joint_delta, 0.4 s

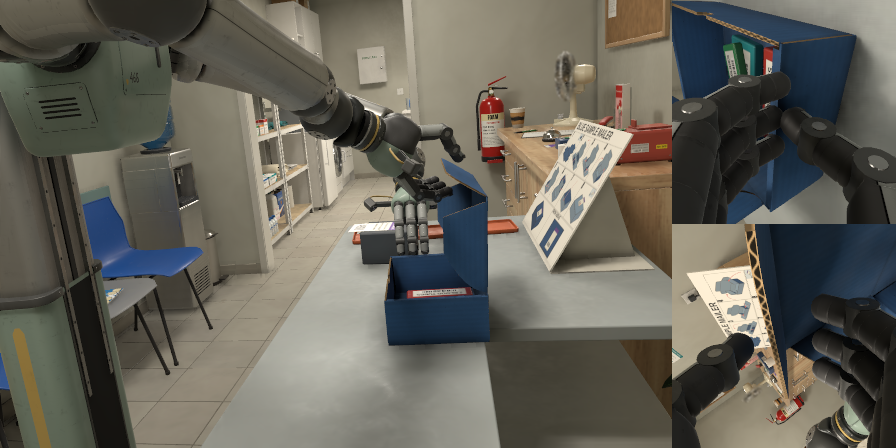R joints 86 48 -109 119 -9 -41 -64, 620 -59 255, 76 43 -49, -56 5 -82, 37, tips 0 -29 145, 23 25 146, 0 26 146, -23 26 146. L joints 67 40 -93 73 -43 33 32, 567 98 83, -6 -77 -64, 6 64 -77, 0, tips 0 7 144, 23 -6 147, 0 -8 148, -23 -5 147. Torso joints 835. Base. Camera 501 -980 393, -7 97 -22, 99 5 -10

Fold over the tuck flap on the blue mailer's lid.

R517552507567472488510508t500497500i500505501m500504500r500504500 L498494496493499497498500t500499499i500505498m500504498r500505498 B500500500
